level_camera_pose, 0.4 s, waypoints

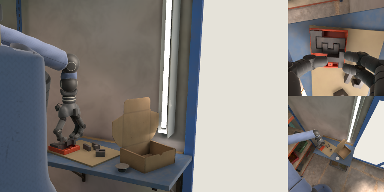R -332 461 1433, 1 100 0, 57 0 82, 32, tips 0 -29 159, 15 26 160, -15 26 160. Base. Camera 516, 1 17 99, 100 -3 0
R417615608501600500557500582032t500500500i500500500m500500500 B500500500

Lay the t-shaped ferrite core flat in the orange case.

R417619608501600500557500582018t500509496i500493497m500493497
